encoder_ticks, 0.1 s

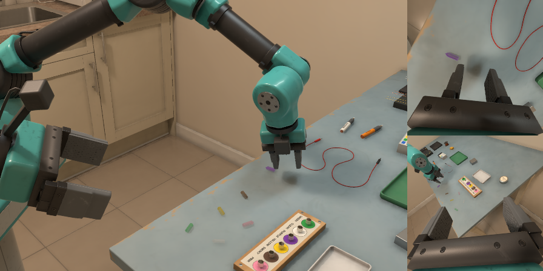R joints 19 3 127 98 27 47, 489 -302 269, 83 36 -43, 36 -93 -9, 94. L joints -5 57 69 139 -51 113, 762 129 49, 21 17 -96, 97 -12 19, 41. Camera 682 -708 559, -12 87 -48, 99 14 0
2261,2077,3498,3164,2355,2582,94,1987,2695,2834,3633,1465,3329,41

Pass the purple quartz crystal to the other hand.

2261,2077,3498,3164,2355,2582,94,1993,2701,2818,3664,1432,3436,41
